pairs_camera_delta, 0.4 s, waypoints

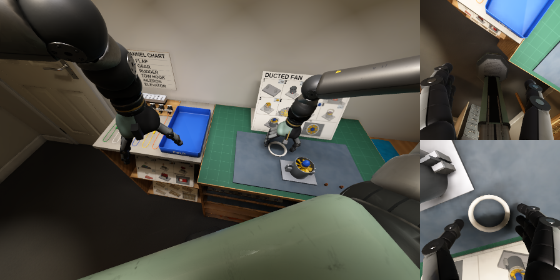R 333 23 699, 1 61 79, -90 -34 27, 98, tips 0 -59 145, 23 57 147, 0 57 147, -23 57 147. L -165 21 423, 0 61 79, 96 -22 17, 126, tips 0 76 145, 23 -74 147, 0 -74 147, -23 -74 147. Base. Camera 1469, 0 -61 -79

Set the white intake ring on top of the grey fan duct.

R: position x=+0 y=+16 z=+17 rotation rx=+0.1 ry=-0.1 rz=+0.1 grip=+1 thumb thumb_x=+0 thumb_y=+0 thumb_z=+1 index index_x=+0 index_y=+0 index_z=+0 middle middle_x=+0 middle_y=+0 middle_z=+0 ring ring_x=+0 ring_y=+0 ring_z=-1 | L: position x=+0 y=+0 z=+0 rotation rx=+0.0 ry=+0.0 rz=+0.0 | base forward=+0 left=+0 turn_left=+0.0
